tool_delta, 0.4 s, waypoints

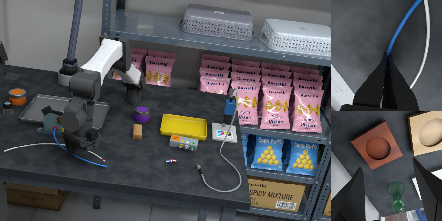R -700 657 1394, 2 100 1, 97 -2 -24, 75. L -215 751 1147, -5 100 1, 55 2 83, 3. Camera 774, 5 45 89, 99 -11 0

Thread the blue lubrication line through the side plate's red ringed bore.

R500500500 L548500495497502539498
